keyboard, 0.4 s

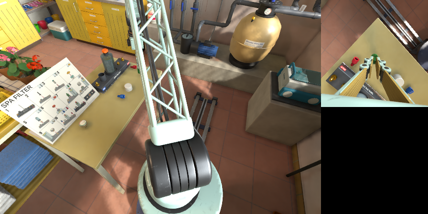R -166 723 999, 0 100 1, 24 1 -97, 10. Base. Camera 1623, 0 78 63, 100 0 0

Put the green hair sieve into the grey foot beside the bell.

> a78 r47 s58 q9 x2
